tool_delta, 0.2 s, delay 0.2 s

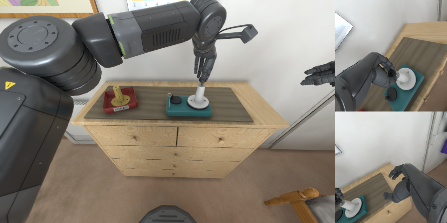R 393 147 286, -50 64 58, 75 0 66, 50, tips 15 14 124, 24 79 125, 6 79 125, -10 40 66, -21 39 59. L 147 217 419, 0 100 0, -48 0 -88, 21, tips 15 -28 125, 21 -63 126, 4 -66 126, -13 -59 122, -28 -61 109. Base. Camera 398, 0 69 72, 100 0 0

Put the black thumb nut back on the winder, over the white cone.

R500500500500500500501t500499500i500500500m500500500r500500499l500500500 L500499510500501500485t501490498i500505499m500505498r500499500 B500500500
